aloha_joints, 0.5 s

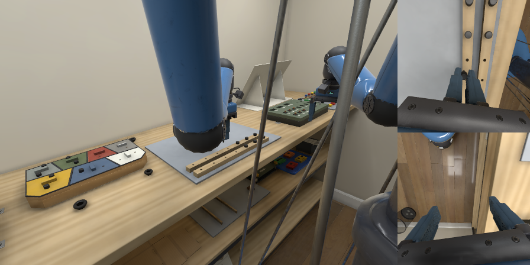R joints 20 9 103 0 -112 28, 456 -353 88, 0 0 -100, 74 67 0, 94. L joints -23 9 101 0 -109 133, 452 55 78, 0 0 -100, -94 -34 0, 12. Torso joints 778. Base. Camera -189 230 364, 92 -13 -38, -16 -98 -6
[-0.405, 0.154, 1.763, 0.003, -1.911, 2.324, 0.13, 0.352, 0.153, 1.796, 0.003, -1.951, 0.485, 1.00, 0.778, 0.000, 0.000, 0.000]

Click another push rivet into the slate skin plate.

[-0.055, 0.042, 1.941, 0.002, -1.983, 1.974, 0.00, 0.352, 0.154, 1.795, 0.003, -1.950, 0.484, 1.00, 0.778, 0.000, 0.000, 0.000]
